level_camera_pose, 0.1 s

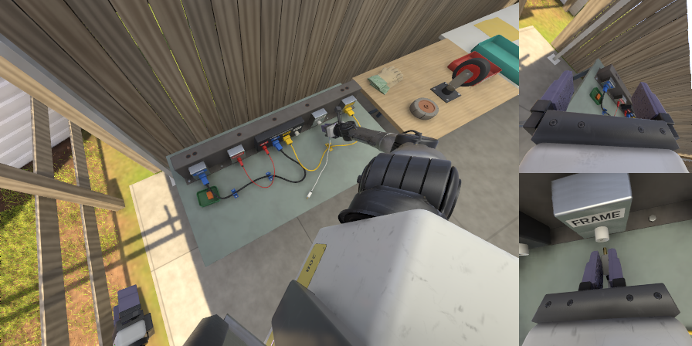R 377 830 601, -33 71 63, 89 1 45, 13. L -361 557 -151, -52 24 82, 49 -70 52, 94. Base. Head -57 69. Camera 897, 0 93 36, 100 0 0
R594707400467571563589501545013 L410639212448524582549430552094 B500500500 E500500

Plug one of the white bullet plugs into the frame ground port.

R594707402467571563589500546000 E501500
